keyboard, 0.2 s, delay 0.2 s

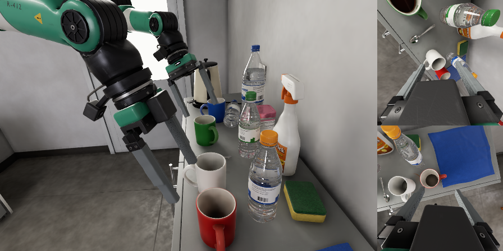R -33 218 251, 35 93 -12, -32 0 -95, 80. L 10 208 509, 32 86 -39, 88 -43 -23, 80. Base. Camera 414, -4 46 89, 100 10 0

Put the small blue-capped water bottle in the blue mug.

B 19 55 0.0
